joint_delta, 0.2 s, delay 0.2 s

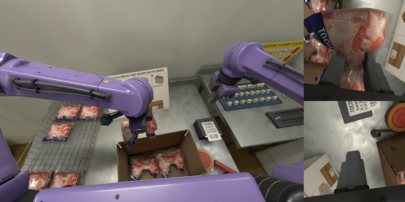R joints 106 75 90 124 -34 -125 4, 403 -288 327, 0 0 -100, -100 0 0, 0. L joints 125 28 78 129 -40 -92 38, 310 30 315, 9 2 -100, 99 8 9, 33. Torso joints 827. Base. Head -4 54. Camera 123 -5 733, 58 -4 -81, -7 -100 0

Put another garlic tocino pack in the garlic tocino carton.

R501500501500502499500500 L515248563383558568614493 B500500500
